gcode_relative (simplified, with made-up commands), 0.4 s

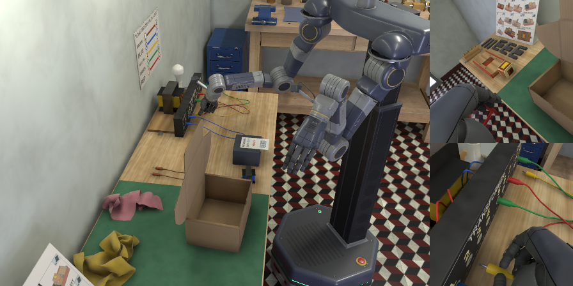R 494 -466 30, 47 0 -88, -50 -82 -26, 1, tips 18 36 106, 18 58 108, 7 44 67, -10 42 60, -21 41 54. L 448 302 305, 13 -17 -98, -78 -63 0, 96, tips 15 12 123, 21 -106 124, 4 -106 125, -13 -107 122, -28 -104 102. Base. Camera 1038 1193 1089, -29 -77 -57, -93 36 -1

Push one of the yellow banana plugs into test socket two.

T1 G91 G1 X9.3 Y-5.9 Z3.1 A-1.1 B-1.7 C1.0 S0.0
